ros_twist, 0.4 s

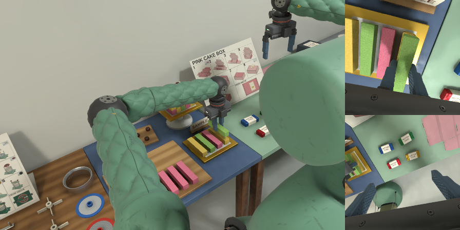R 791 -462 1143, 0 0 -100, 0 -100 0, 110. L 801 -183 855, 0 1 -100, 19 -98 -1, 24. Camera -81 269 1642, 79 -22 -58, -35 -93 -12

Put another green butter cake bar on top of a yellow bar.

right_twist: {linear: {x: -0.001, y: -0.001, z: 0.000}, angular: {x: 0.00, y: 0.00, z: 0.00}}
right_gripper: {position: 0.110}
left_twist: {linear: {x: 0.001, y: 0.000, z: -0.040}, angular: {x: -0.02, y: -0.01, z: 0.00}}
left_gripper: {position: 0.023}
